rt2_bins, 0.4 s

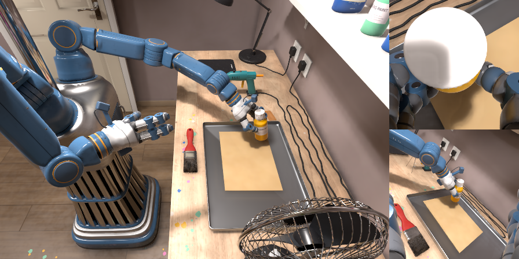R 389 -281 317, 73 68 -7, 65 -64 41, 115, tips 0 -72 116, 15 70 117, -15 70 117. L 753 -80 98, 69 -43 -58, -53 -85 0, 38, tips 0 30 115, 17 -34 118, -16 -27 117. Camera 501 -709 726, 1 69 -72, 100 -2 0

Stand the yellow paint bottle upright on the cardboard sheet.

0 128 128 128 128 128 128 0 128 128 128 128 128 128 128 128 128 127 128 126 134 139 128 204 128 128 128 128 128 128 128 128 128
